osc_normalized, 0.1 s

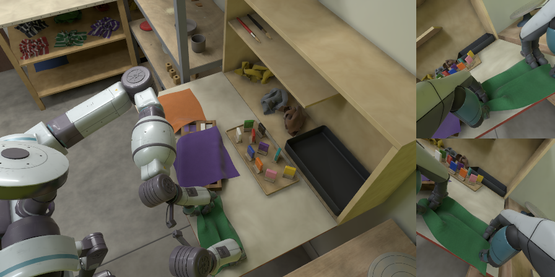R 591 -332 22, -1 0 -100, 100 0 -1, 26, tips 22 41 153, 30 92 154, 6 84 155. L 588 -140 20, 0 1 -100, -100 -1 0, 17, tips 23 -54 147, 29 -80 152, 5 -103 153. Base. Camera 418 -595 1088, 26 55 -80, 90 -43 0

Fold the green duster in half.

[-0.003, 0.000, 0.000, 0.000, 0.000, 0.000, 0.62, -0.003, 0.008, 0.000, 0.000, 0.000, 0.000, 0.000, 0.000, 0.000, -0.005, 0.000, -0.001, 0.000, 0.000, 0.000, 1.00, -0.001, -0.006, 0.000, 0.001, 0.008, 0.001, 0.003, 0.009, 0.000, 0.000, 0.000, 0.000]
